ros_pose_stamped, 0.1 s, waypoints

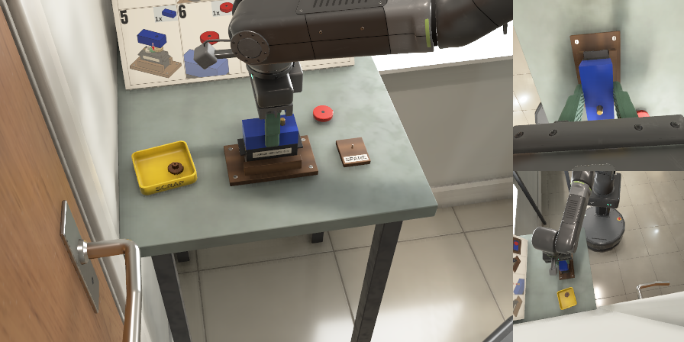R 706 -143 78, 0 0 -100, 28 -96 0, 37. Camera 633 517 739, 9 -65 -75, -99 -12 -2
pose: {position: {x: 0.7061, y: -0.1429, z: 0.0778}, orientation: {x: -0.990, y: -0.139, z: 0.000, w: 0.001}}
gripper: {position: 0.0370}

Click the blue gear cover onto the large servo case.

pose: {position: {x: 0.7063, y: -0.1418, z: 0.0795}, orientation: {x: -0.991, y: -0.137, z: 0.001, w: -0.002}}
gripper: {position: 0.0264}
